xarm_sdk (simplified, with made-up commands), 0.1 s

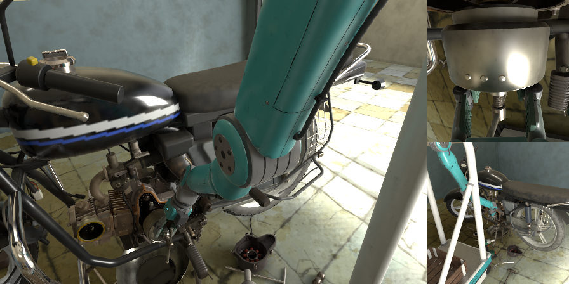R 821 -46 379, 33 39 -86, -21 -86 -47, 41. Camera 257 211 1039, 65 -57 -49, -68 -73 -5
arm.set_servo_cartesian([820.5, -46.3, 379.0, -151.4, -11.6, -19.8])
arm.set_gripper_position(362)

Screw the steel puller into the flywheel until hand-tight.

arm.set_servo_cartesian([820.0, -46.0, 378.4, -151.7, -11.5, -19.8])
